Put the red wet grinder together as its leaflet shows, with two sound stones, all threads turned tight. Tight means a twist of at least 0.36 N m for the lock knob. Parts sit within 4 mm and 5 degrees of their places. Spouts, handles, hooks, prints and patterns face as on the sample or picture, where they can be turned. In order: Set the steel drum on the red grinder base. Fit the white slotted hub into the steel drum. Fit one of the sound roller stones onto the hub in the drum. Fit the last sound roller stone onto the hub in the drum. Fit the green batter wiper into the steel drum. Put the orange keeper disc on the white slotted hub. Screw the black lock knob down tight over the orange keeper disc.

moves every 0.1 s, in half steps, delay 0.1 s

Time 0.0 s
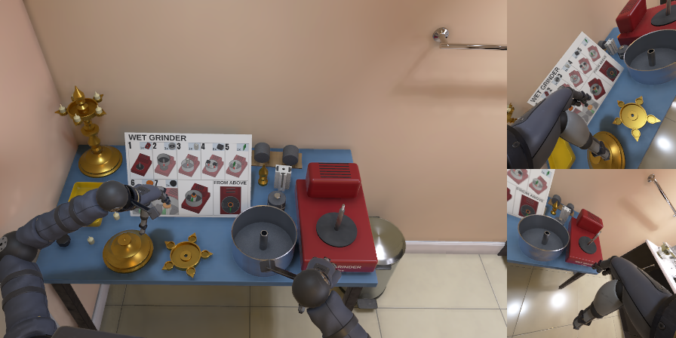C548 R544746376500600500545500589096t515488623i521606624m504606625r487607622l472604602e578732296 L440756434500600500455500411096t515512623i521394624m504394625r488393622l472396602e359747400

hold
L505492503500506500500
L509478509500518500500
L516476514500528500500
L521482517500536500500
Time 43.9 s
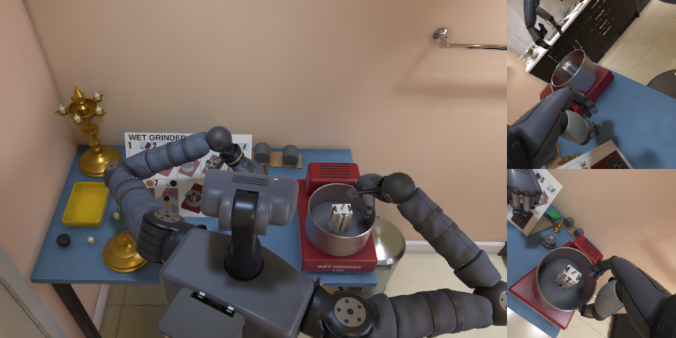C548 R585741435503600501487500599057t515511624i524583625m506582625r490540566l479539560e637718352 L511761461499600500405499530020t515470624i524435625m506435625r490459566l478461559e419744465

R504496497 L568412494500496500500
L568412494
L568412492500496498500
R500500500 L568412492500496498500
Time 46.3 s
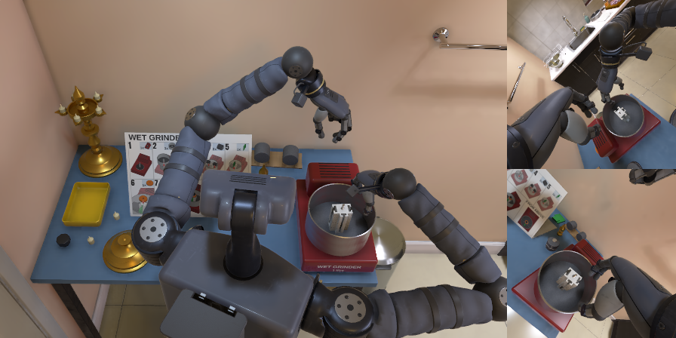C548 R581740439502600501480500598057t515511624i524583625m506582625r490540566l479539560e637718359 L554697459500600500401500516020t515470624i524435625m506435625r490459566l478461559e471700470

R498500500 L498500500 B500500537
B500500543
B500500548
R498500502 B500500552
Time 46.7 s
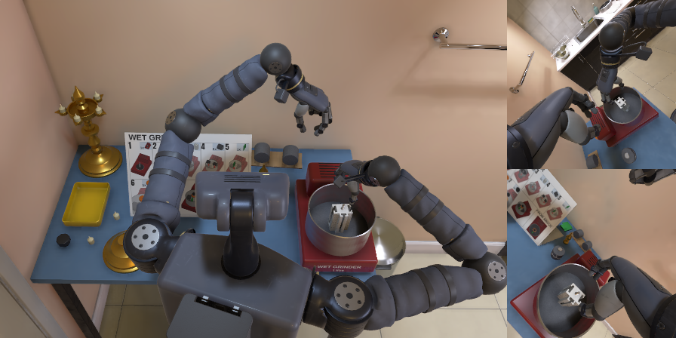C548 R570740449502600501468500595057t515511624i524583625m506582625r490540566l479539560e635718377 L540697465500600500400500504020t515470624i524435625m506435625r490459566l478461559e457700466

B500500557
B500500562
L498500500 B500500566
B500500569
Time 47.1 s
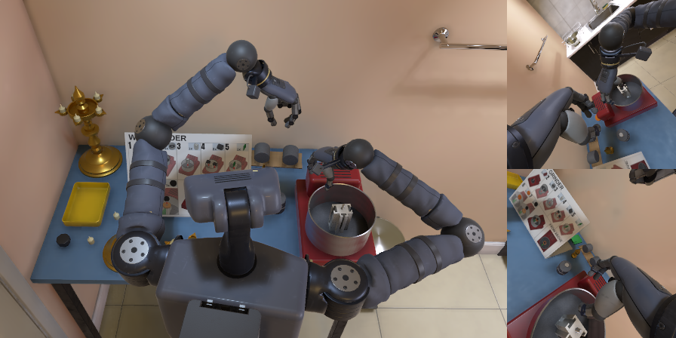C548 R552740461502600501452500588057t515511624i524583625m506582625r490540566l479539560e629718401 L520697471500600500401500486020t515470624i524435625m506435625r490459566l478461559e437700457

R498498500 B500500572
B500500576
B500500579
R498500499 L498498499 B500500582
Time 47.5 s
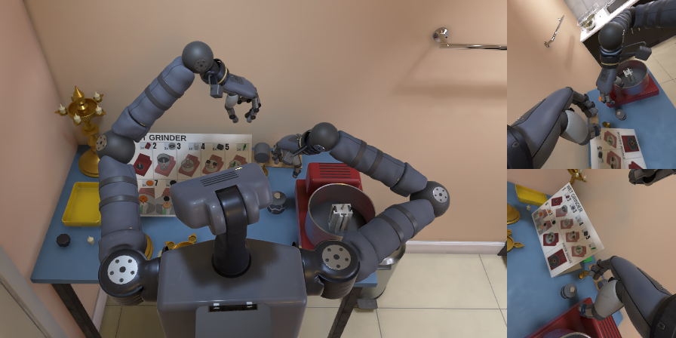C548 R526740470502600502434500575057t515511624i524583625m506582625r490540566l479539560e615718429 L493697474500600500406500465020t515470624i524435625m506435625r490459566l478461559e416700441

B500500584
B500500585
B500500586
B500500588
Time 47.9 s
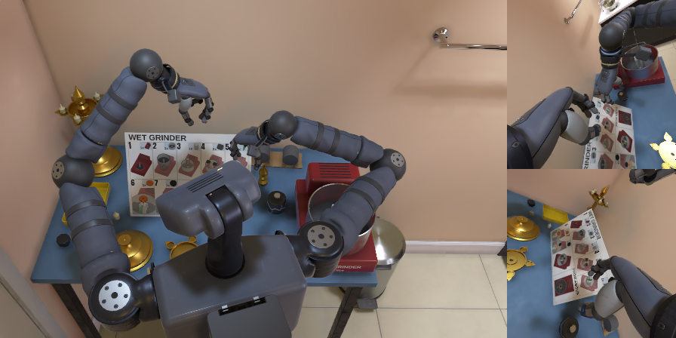C548 R492740474501600502415500553057t515511624i524583625m506582625r490540566l479539560e592718456 L459697468500600500420500440020t515470624i524435625m506435625r490459566l478461559e397700418

B500500589
B500500588
B500500588
B500500587
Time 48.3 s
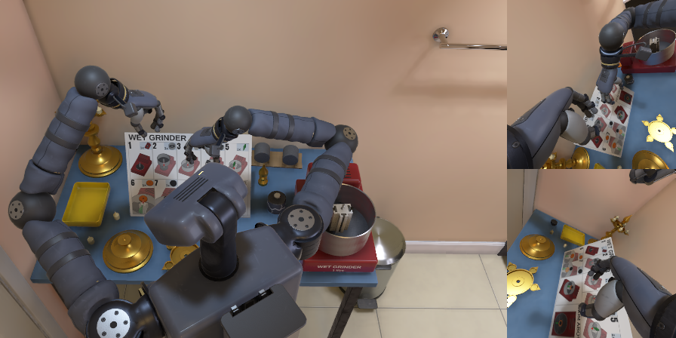C548 R465740470501600502405500533057t515511624i524583625m506582625r490540566l479539560e562718477 L434697456500600500436500423020t515470624i524435625m506435625r490459566l478461559e383700390

B500500586
B500500584
B500500583
B500500581
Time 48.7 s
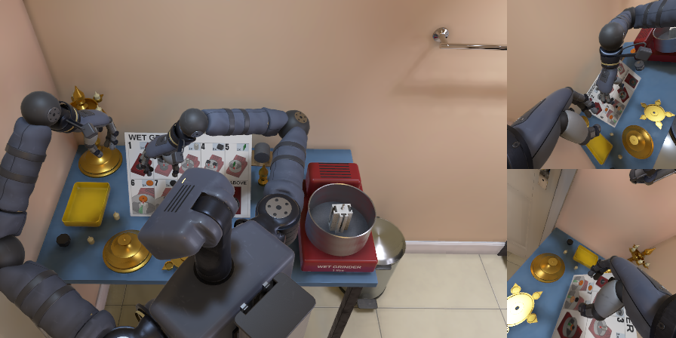C548 R437740458500600502400500508057t515511624i524583625m506582625r490540566l479539560e529718490 L410697437500600500457500410020t515470624i524435625m506435625r490459566l478461559e378700360

B500500578
B500500574
B500500571
B500500567
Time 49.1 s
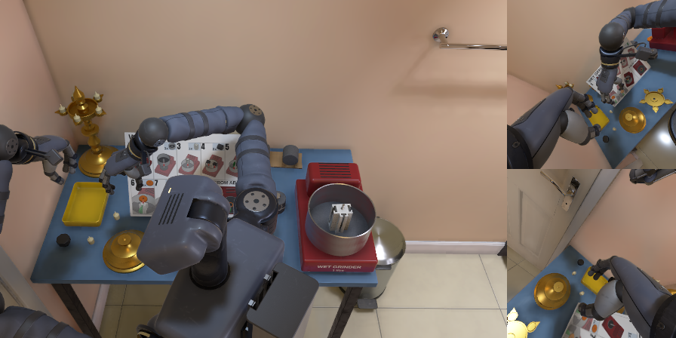C548 R415740442500600502401500486057t515511624i524583625m506582625r490540566l479539560e498718493 L394697416500600500478500402020t515470624i524435625m506435625r490459566l478461559e379700334

B500500563
B500500559
B500500555
R502500502 L502500502 B500500550
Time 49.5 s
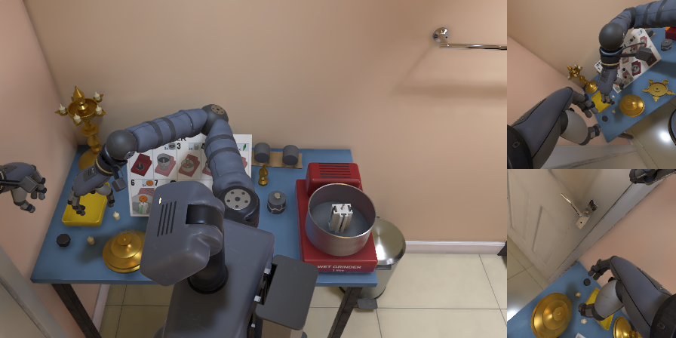C548 R400740426499600502405500468057t515511624i524583625m506582625r490540566l479539560e473718491 L384697396500600500496500400020t515470624i524435625m506435625r490459566l478461559e384700313

B500500544
B500500539
B500500534
B500500529
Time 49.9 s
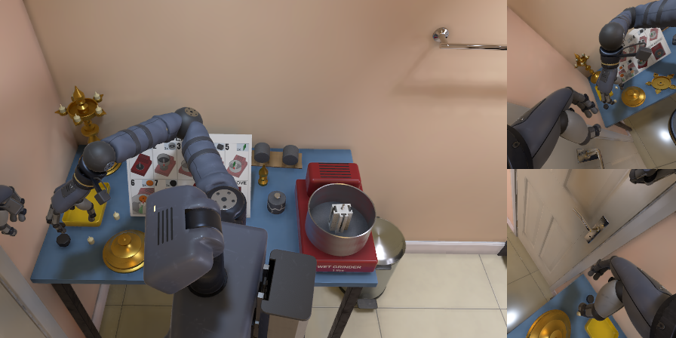C548 R392740413499600502410500456057t515511624i524583625m506582625r490540566l479539560e457718488 L380697382500600500509500400020t515470624i524435625m506435625r490459566l478461559e390700300

B500500523
B500500517
R502500502 L502500502 B500500510
B500500505
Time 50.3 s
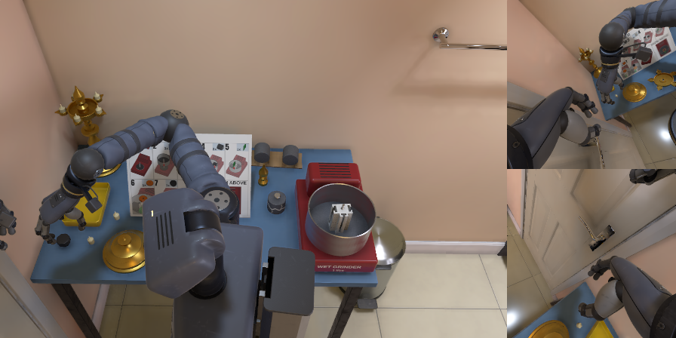C548 R389740409499600502412500452057t515511624i524583625m506582625r490540566l479539560e450718485 L379697377500600500513500401020t515470624i524435625m506435625r490459566l478461559e393700294

B495500501
B485500500
R504498499 B471500499
B459500499
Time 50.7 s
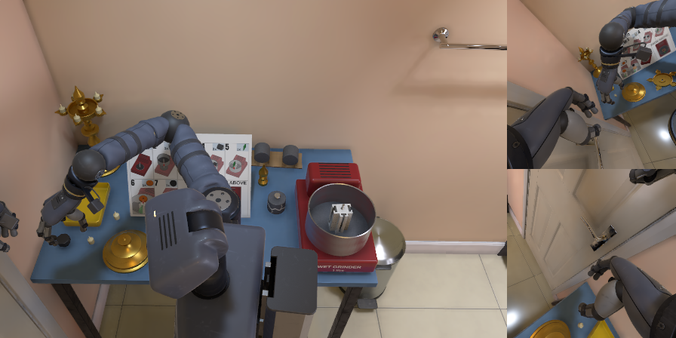C548 R394740408499600502412501452057t515511624i524583625m506582625r490540566l479539560e455718485 L383698376501600500513499401020t515470624i524435625m506435625r490459566l478461559e399700294

L513494499 B449500498
B442500498
B437500498
B435500499
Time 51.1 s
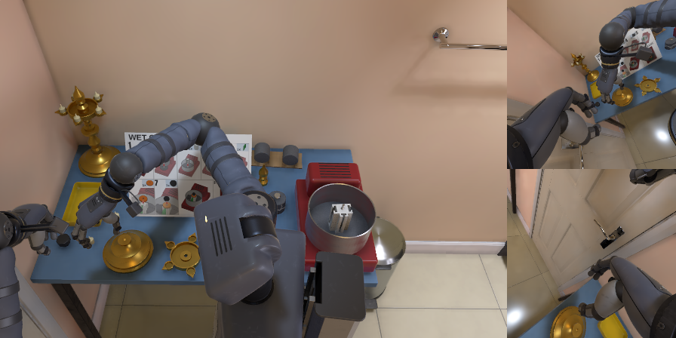C548 R419740406499600502412500453057t515511624i524583625m506582625r490540566l479539560e480718482 L408697374500600500513500401020t515470624i524435625m506435625r490459566l478461559e422700292

B436500499
B440500499
B447500499
B456500499
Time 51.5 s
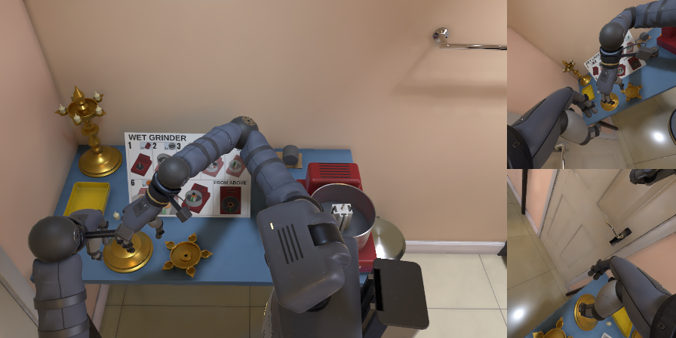C548 R446739403498600502412500453057t515511624i524583625m506582625r490540566l479539560e505718479 L435697371500600500513500401020t515470624i524435625m506435625r490459566l478461559e448700289

B467500499
B479500499
hold
B499500494
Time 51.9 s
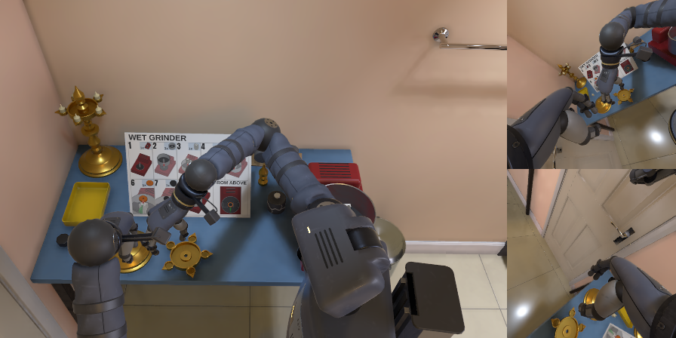C548 R456739402498600502412500453057t515511624i524583625m506582625r490540566l479539560e516718478 L445697370500600500512500401020t515470624i524435625m506435625r490459566l478461559e457700288

R494502501 B501500484
B501500471
R506498503 B500500460
L507498505 B500500450
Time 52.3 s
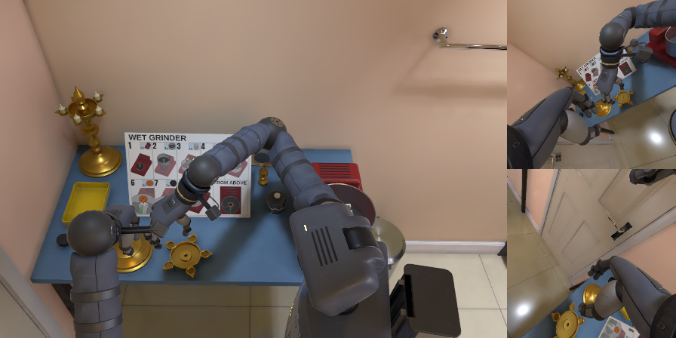C548 R459740410499600502408500460057t515511624i524583625m506582625r490540566l479539560e525718481 L445697379500600500505500400020t515470624i524435625m506435625r490459566l478461559e453700296

B500500441
R500500502 B500500434
B500500429
B500500424
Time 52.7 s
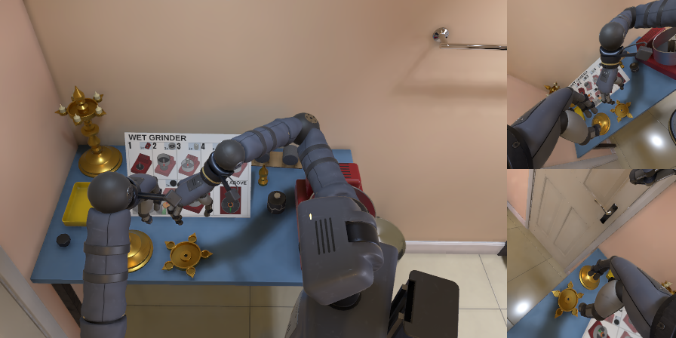C548 R473740428500600502402500478057t515511624i524583625m506582625r490540566l479539560e552718486 L454697400500600500486500401020t515470624i524435625m506435625r490459566l478461559e446700317

B500500421
R502500500 B500500419
B500500420
L500500500 B500500422
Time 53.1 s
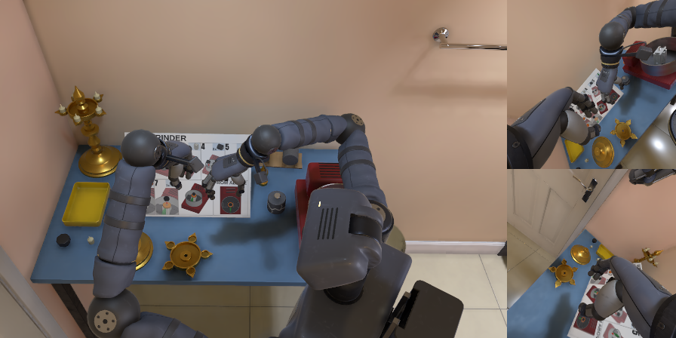C548 R495740447500600502400500501057t515511624i524583625m506582625r490540566l479539560e585718484 L470697424500600500463500407020t515470624i524435625m506435625r490459566l478461559e442700345

B500500426
B500500431
B500500438
B500500447
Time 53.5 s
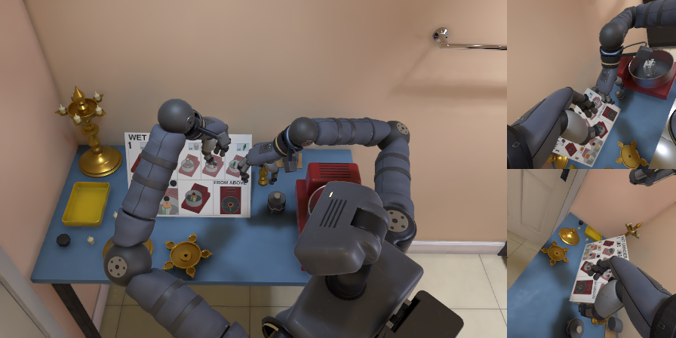C548 R518740458500600502402500522057t515511624i524583625m506582625r490540566l479539560e613718476 L488697442500600500445500417020t515470624i524435625m506435625r490459566l478461559e445700370

B500500457
L498498497 B500500467
R496500498 B500500477
L496500498 B500500489
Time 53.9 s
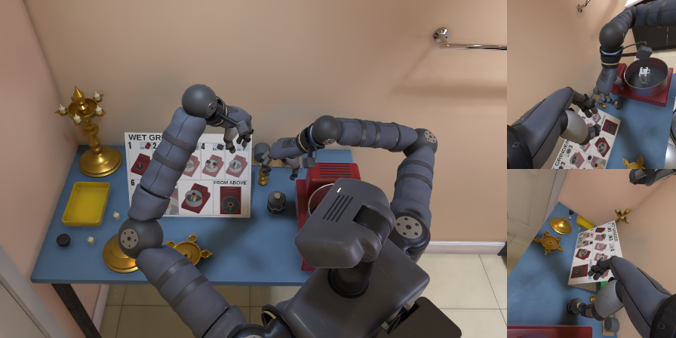C548 R530740462501600502405500532057t515511624i524583625m506582625r490540566l479539560e627718470 L499697448500600500436499423020t515470624i524435625m506435625r490459566l478461559e448700382

R496500498 L496500498
hold
hold
hold
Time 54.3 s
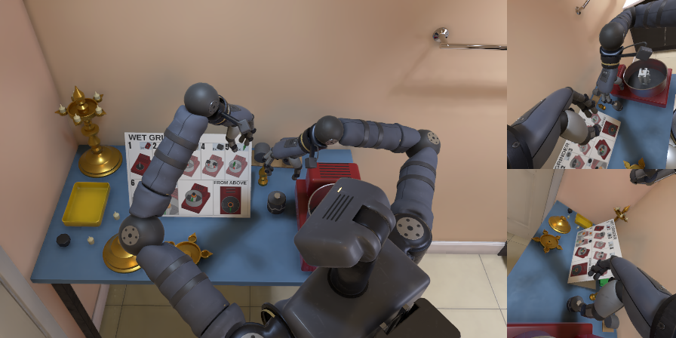C548 R529740462501600502405500532057t515511624i524583625m506582625r490540566l479539560e627718470 L499697448500600500436500423020t515470624i524435625m506435625r490459566l478461559e448700382

hold
hold
Rt500496501i500505501m500503500r500500502
Rt500489501i499513501m499509501r500497514l501497507
Rt500482500i498516500m498517501r498515543l500503530
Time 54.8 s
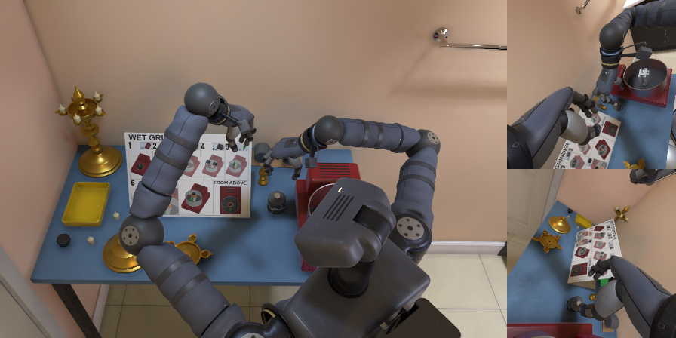C548 R530740462501600502405500532061t515509625i524586626m506584625r490540567l479539560e627718470 L499697448500600500436500423020t515470624i524435625m506435625r490459566l478461559e448700382

Rt500481498i498514499m498520500r497548553l496531547
Ri498511498m498515499r497564539l493564535
Rm499508499r499553513l495556515
Rr500523500l496533497
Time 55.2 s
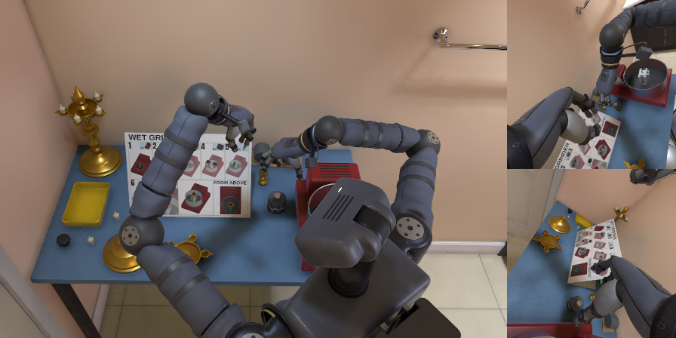C548 R530740462501600502405500532096t515488623i521605625m504606626r487597623l473590608e627718470 L499697449500600500436500423020t515470624i524435625m506435625r490459566l478461559e448700382

Rr500510498l499512495
R501502504t500505501i500494501m500494500r500496499l499496502
R504506519500498500500t500511501i500488501m500488500r500490499l499494503
R508512539502496499500t500514501i500489500r500489500
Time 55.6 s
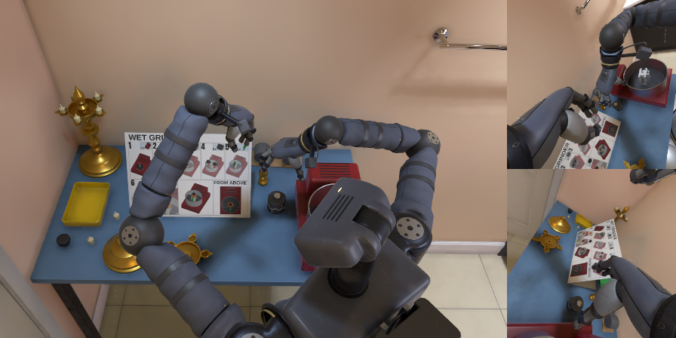C548 R530740463501600502405500532096t515491624i521600626m504603625r487601622l472597606e627718470 L499697448500600500436500423020t515470624i524435625m506435625r490459566l478461559e448700382

R512522562502494499500t500506500i500493499m500490500r500495500
R518534581503494500500t500505500i500500499m500495500r500497500
R519542589503492500500t500505500i500499500m500499500
R520546591503492500500t500502500m500499500r500499500
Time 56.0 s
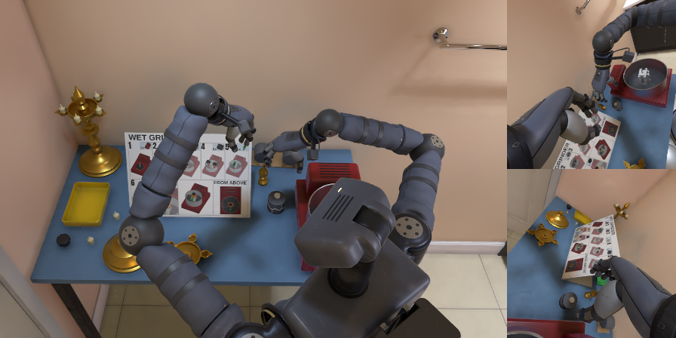C548 R533746477501600504404500528075t515501624i521592625m504592625r487593622l472593608e632722467 L499697449500600500436500423020t515470624i524435625m506435625r490459566l478461559e448700382

R518548591503492500500r500499500
R519550589503492500500
R518550588504492499500
R518550588504492499500
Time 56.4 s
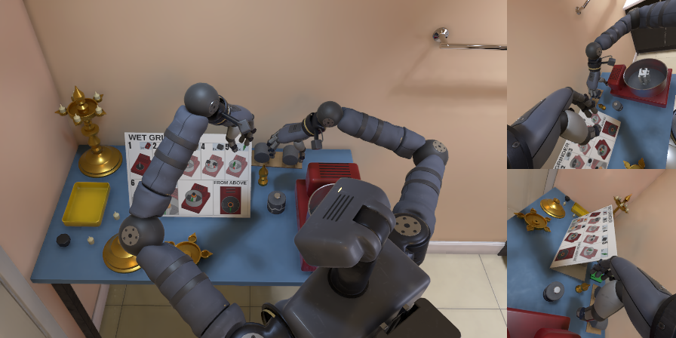C548 R537756496501600505402500522073t515503624i521591625m504591625r487591621l472593608e634726467 L499697449500600500436500423020t515470624i524435625m506435625r490459566l478461559e448700382

R518550588504492499500
R518552588503492500500e483510507
R517552586502492499500e473514510
R517552586504492499500e466520511
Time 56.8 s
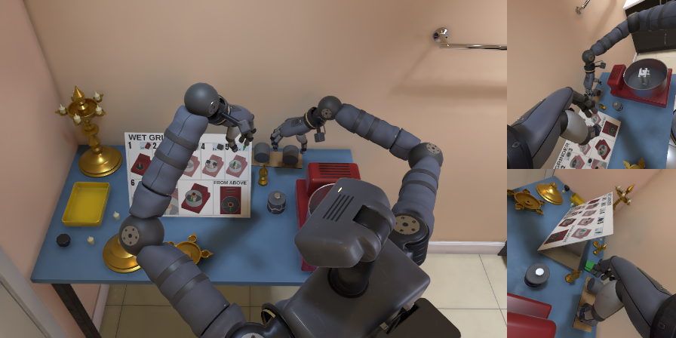C548 R541768518501600507401500516073t515503624i521591625m504591625r487591621l472593608e629729468 L499697449500600500436500423020t515470624i524435625m506435625r490459566l478461559e448700382

R517558583504492499500e460522513
R517560583504494499500
R515560577504494499500
R513560564503494500500
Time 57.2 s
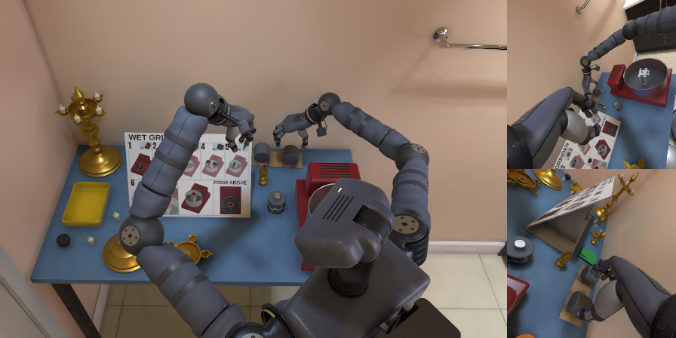C548 R544780533501600509401500511073t515503624i521591625m504591625r487591621l472593608e619734471 L499697449500600500436500423020t515470624i524435625m506435625r490459566l478461559e448700382

R509552540
R504538519
R502518506
R501504502502500499500
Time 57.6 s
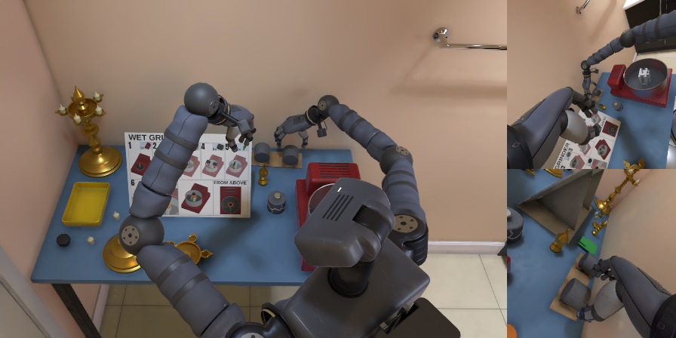C548 R546790541501600509400500509073t515503624i521591625m504591625r487591621l472593608e613738472 L499697449500600500436500423020t515470624i524435625m506435625r490459566l478461559e448700382

hold
hold
hold
hold
R502514499
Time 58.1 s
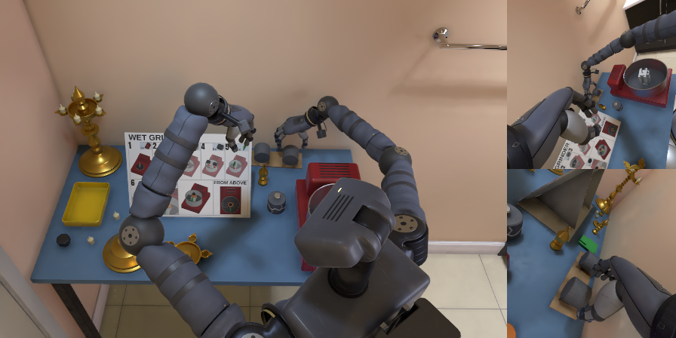C548 R546790541501600510400500509073t515503624i521591625m504591625r487591621l472593608e613738472 L499697449500600500436500423020t515470624i524435625m506435625r490459566l478461559e448700382

R502534499501502502500
R500550500
R501556502
R500548500
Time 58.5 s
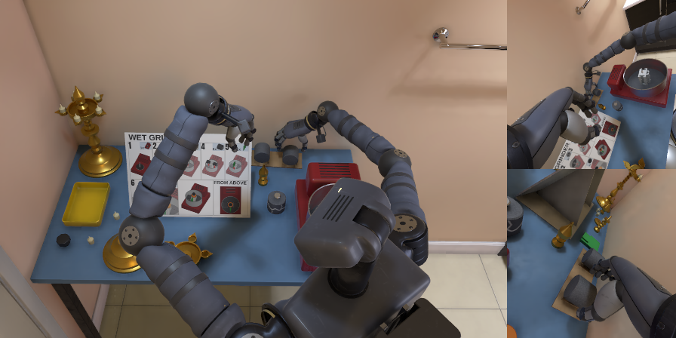C548 R546797541500599510400499509073t515503624i521591625m504591625r487591621l472593608e612742471 L499697449500600500436500423020t515470624i524435625m506435625r490459566l478461559e448700382

R499534498
R500516500
hold
R500500500
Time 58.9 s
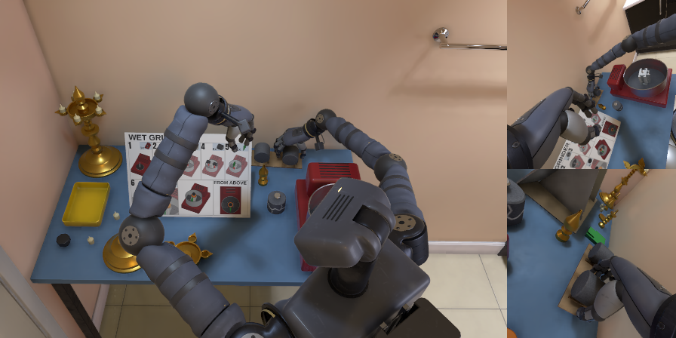C548 R546804541500599510400499509073t515503624i521591625m504591625r487591621l472593608e611744471 L499697449500600500436500423020t515470624i524435625m506435625r490459566l478461559e448700382

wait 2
Rt500509500i500492500m500492500r500491500l500487501
R500500500t500512500i500489500m500488500r500488500l500484501
Rt500512500i500489500m500488500r500488500l500486501
Rt500511500i500489500m500488500r500488500l500488500
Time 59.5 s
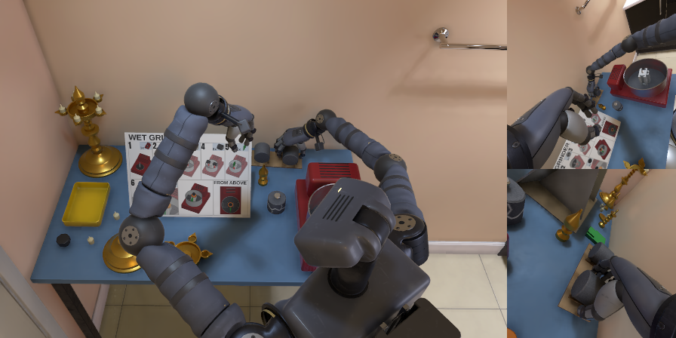C548 R546804541501599510400500509057t515511624i521583626m504583626r487582622l472579609e611744471 L499697449500600500436500423020t515470624i524435625m506435625r490459566l478461559e448700382

Rt500507500i500497500m500498500r500499500l500501500
Rt502526496i500490499m500495498r501497500
Rt503544488i500482496m500491497r501495499
Rt504547485i500477495m500488496
